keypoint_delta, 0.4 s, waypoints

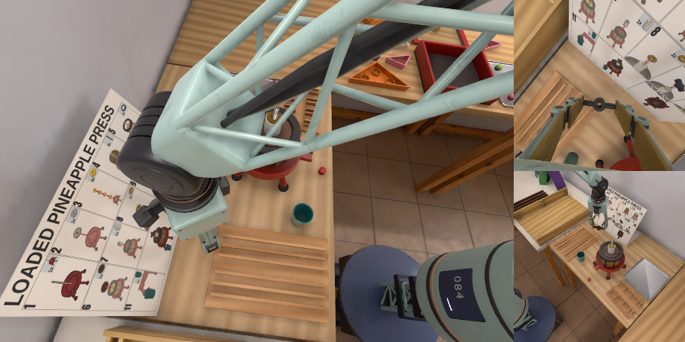R -78 572 142, -2 100 0, -44 -1 90, 79. Base. Camera 680, 7 89 44, 100 -8 0

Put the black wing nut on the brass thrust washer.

R546418572529500532482502466 B500500500
